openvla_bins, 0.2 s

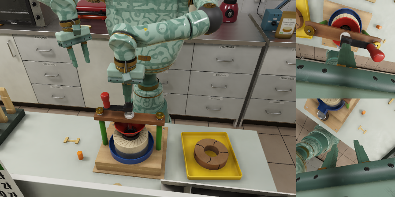R -251 -138 858, 12 86 50, -74 42 -53, 40. L -69 -3 779, 0 79 61, -99 -7 9, 0. Base. Camera 790, 0 -79 -62

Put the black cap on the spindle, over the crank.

128 128 128 128 128 128 92 128 131 131 128 128 128 0 128 128 128
